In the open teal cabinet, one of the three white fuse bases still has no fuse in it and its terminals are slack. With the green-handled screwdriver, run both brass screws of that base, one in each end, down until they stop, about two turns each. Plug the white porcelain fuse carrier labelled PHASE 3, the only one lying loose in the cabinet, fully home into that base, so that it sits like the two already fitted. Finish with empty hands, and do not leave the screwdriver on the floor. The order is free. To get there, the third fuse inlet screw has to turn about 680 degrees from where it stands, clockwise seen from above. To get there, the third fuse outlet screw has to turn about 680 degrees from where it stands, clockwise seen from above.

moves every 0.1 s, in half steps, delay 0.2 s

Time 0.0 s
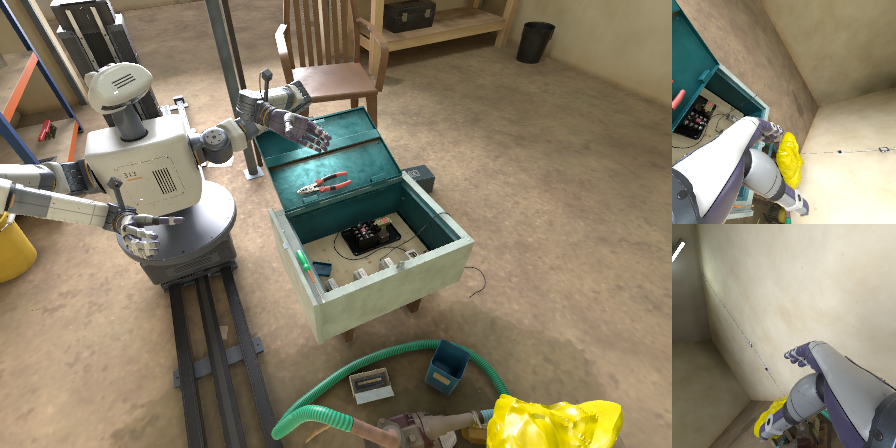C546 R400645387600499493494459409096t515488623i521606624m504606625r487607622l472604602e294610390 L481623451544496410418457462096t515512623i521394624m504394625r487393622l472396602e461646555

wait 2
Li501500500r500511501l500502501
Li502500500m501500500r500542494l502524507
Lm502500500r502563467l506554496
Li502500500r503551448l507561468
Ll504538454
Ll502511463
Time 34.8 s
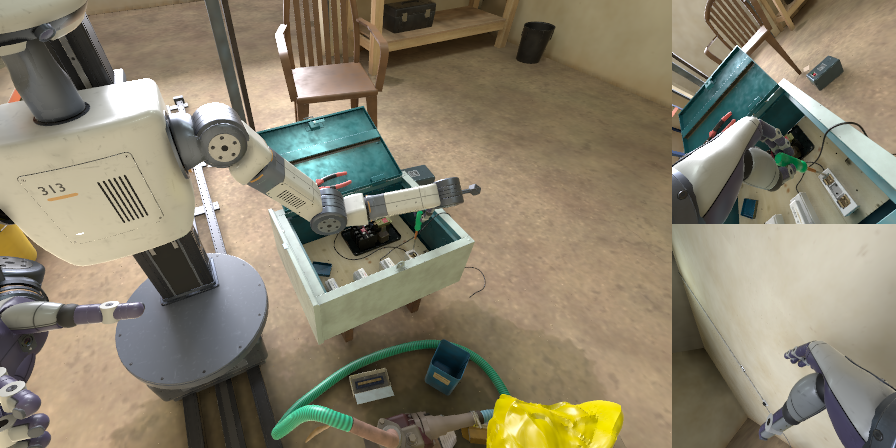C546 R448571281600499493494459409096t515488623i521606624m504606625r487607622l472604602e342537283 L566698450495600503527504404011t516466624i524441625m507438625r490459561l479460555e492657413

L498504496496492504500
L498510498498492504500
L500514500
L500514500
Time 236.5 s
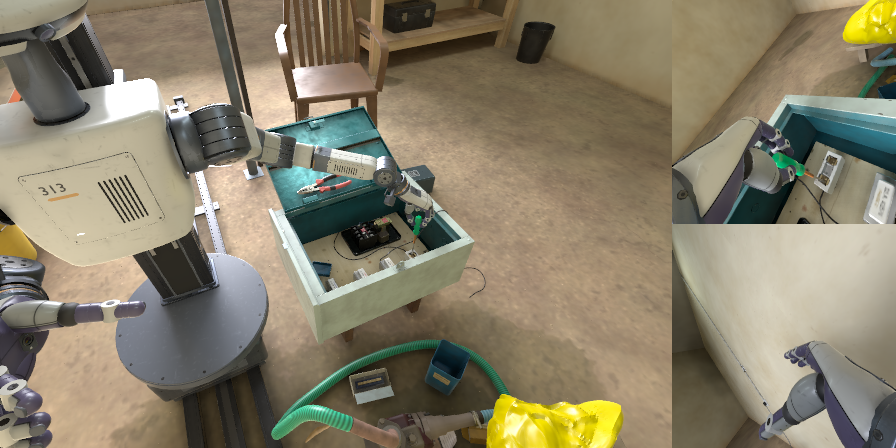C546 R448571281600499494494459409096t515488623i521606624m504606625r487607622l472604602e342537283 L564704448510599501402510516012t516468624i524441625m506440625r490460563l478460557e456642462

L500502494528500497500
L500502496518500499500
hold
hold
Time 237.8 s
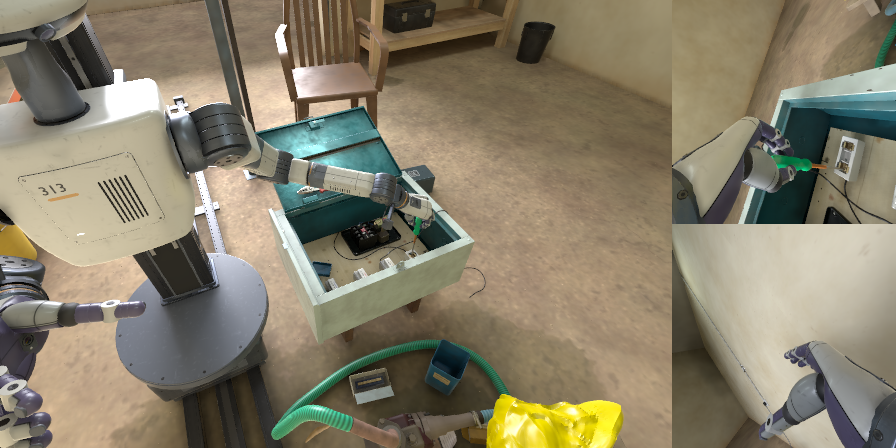C546 R448571281600499494494459409096t515488623i521606624m504606625r487607622l472604602e342537283 L564704448516592536402510520013t515468624i524441625m506439626r490460564l479461558e453651454

hold
hold
hold
L500502498508500498500
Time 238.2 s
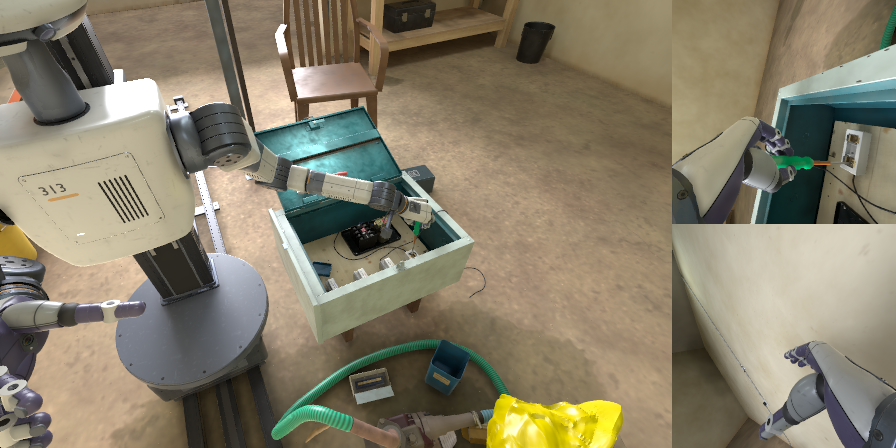C546 R448571281600499494494459409096t515488623i521606624m504606625r487607622l472604602e342537283 L564705448518587545403509520013t515468624i524441625m506439626r490460564l479461558e453654451

L500504498516500496500
L500504496520500495500
L500504496522500495500
L500504498522500495500
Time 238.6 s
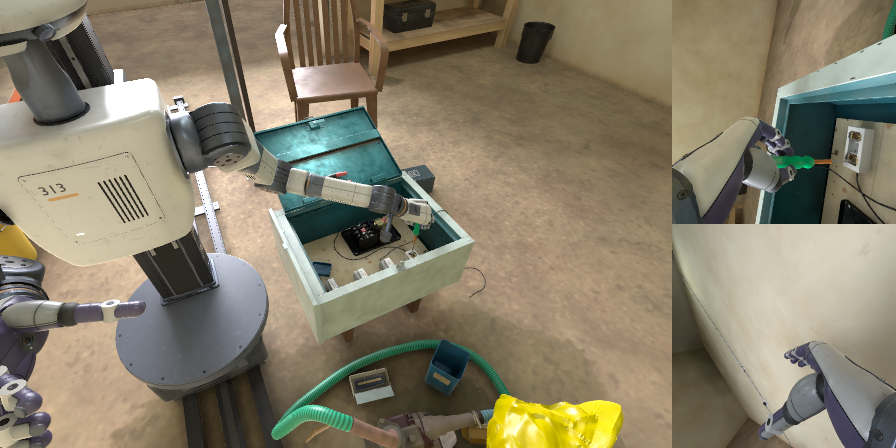C546 R448571281600499494494459409096t515488623i521606624m504606625r487607622l472604602e342537283 L564705448519583553403509521013t515468624i524441625m506439626r490460564l479461558e452656448

L500504498518500497500
L498502498512500498500
hold
hold
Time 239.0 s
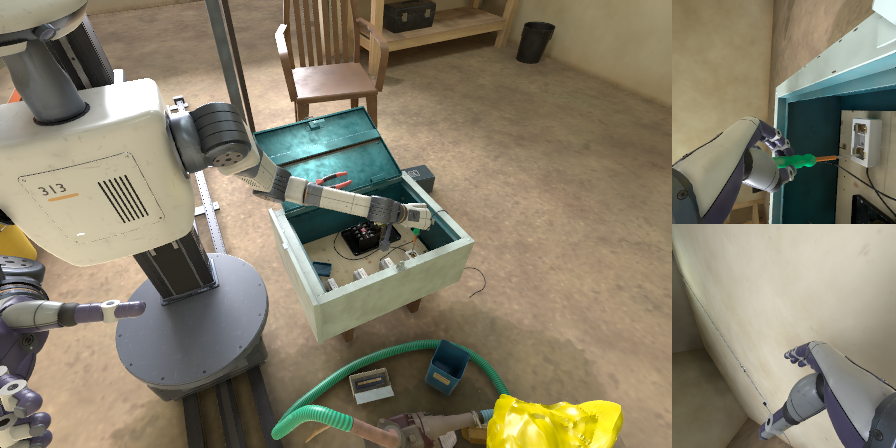C546 R448571281600499494494459409096t515488623i521606624m504606625r487607622l472604602e342537283 L564705447521575563403509522013t515468624i524441625m506438626r490460564l479461558e452659444

hold
Lt500495499i500501500m500505498
Lt500493498i500502499m500506497r500500497l500500498
Lt500492498i499503499m500507497
Lt500491498l500500498
Lr500500497l501499498
Li500503499l501499498
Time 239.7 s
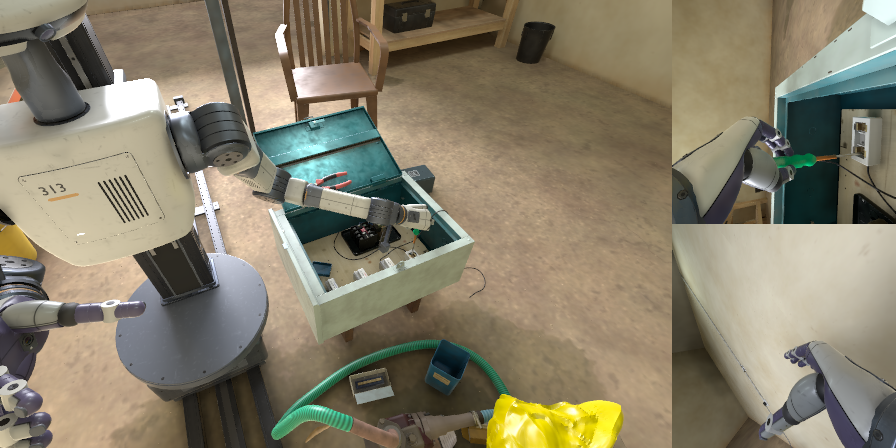C546 R448571281600499494494459409096t515488623i521606624m504606625r487607622l472604602e342537283 L564705447521574563403509523011t515467624i524442625m506439626r490460562l479460556e452659444

Lt500489497i500504499m499508497r500499497l500499498
L500500502500508500500t501487496i499505499m499510496l500500498
L498502502500516500500t501486495i499505498m499510495r500499498l500500498
L496502504500528498500t501485495i499506498m500511495l500499498
L494502504500538500500m500512495r499499498
